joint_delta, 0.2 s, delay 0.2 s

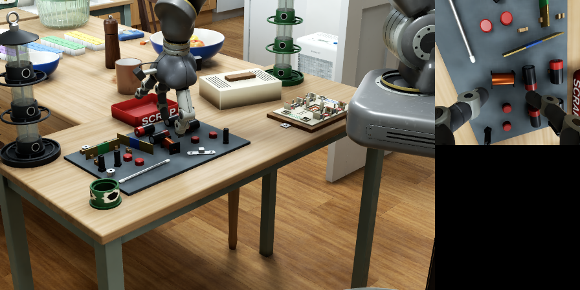R joints -26 30 -17 113 -6 37 36, 581 68 847, 13 -9 -99, 78 -60 16, 54, tips 0 -40 176, 30 123 159, 0 37 178, -30 123 159. Torso joints 702. Base. Camera -20 1280 1403, 34 -84 -42, -93 -37 1

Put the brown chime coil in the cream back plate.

R515542517496521460496501t500500500i500503498m500500500r500503498
